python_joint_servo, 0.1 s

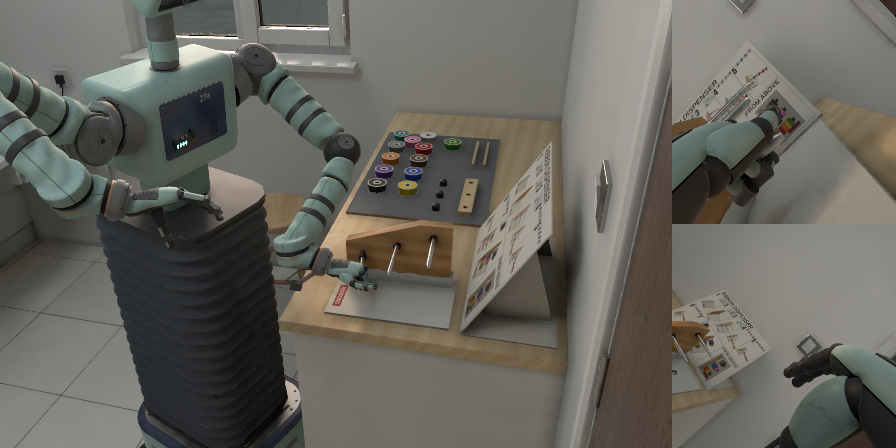R joints 9 138 -30 127 -113 -39 -121, 397 -304 339, 35 36 -87, 61 61 50, 81, tips 13 -10 103, 18 89 104, 3 90 105. L joints 61 17 -93 83 133 119 -99, 511 47 18, 51 16 -84, -78 -33 -53, 0, tips 45 -84 65, 19 -39 47, 4 -37 44. Torso joints 290. Base. Camera 1145 -892 875, -52 69 -51, 81 58 -5
right.servo_j([0.156, 2.401, -0.518, 2.215, -1.969, -0.681, -2.112])
right.gripper.move(0.081)
right.move_thumb(0.013, -0.010, 0.103)
right.move_index(0.018, 0.089, 0.104)
right.move_middle(0.003, 0.090, 0.105)
left.servo_j([1.061, 0.301, -1.628, 1.447, 2.329, 2.076, -1.735])
left.gripper.move(0.000)
left.move_thumb(0.045, -0.084, 0.065)
left.move_index(0.019, -0.039, 0.047)
left.move_middle(0.004, -0.037, 0.044)
torso.move(0.290)
base.move(0.000, 0.000, 0.000)

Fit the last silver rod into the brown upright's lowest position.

left.servo_j([1.057, 0.321, -1.623, 1.479, 2.325, 2.050, -1.716])
left.move_thumb(0.046, -0.084, 0.065)
left.move_index(0.019, -0.040, 0.046)
left.move_middle(0.004, -0.039, 0.043)
